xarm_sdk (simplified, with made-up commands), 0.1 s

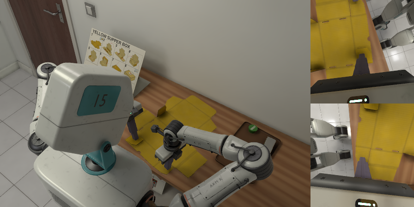R 338 -83 33, 2 8 -100, 97 -23 0, 0. L 392 128 20, -5 -25 -97, -98 22 -1, 0. Base. Camera -214 -386 1064, 58 38 -72, 56 -83 0
right.set_servo_cartesian([337.9, -83.3, 32.5, -180.0, -4.7, 76.9])
right.set_gripper_position(0)
left.set_servo_cartesian([391.7, 128.5, 19.5, -179.4, -14.8, -102.9])
left.set_gripper_position(0)
base.move(0.0, 0.0, 0.0)

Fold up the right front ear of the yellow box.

right.set_servo_cartesian([331.7, -114.4, 23.6, -180.1, -0.5, 76.9])
left.set_servo_cartesian([391.0, 127.7, -0.4, -180.0, -14.9, -102.8])
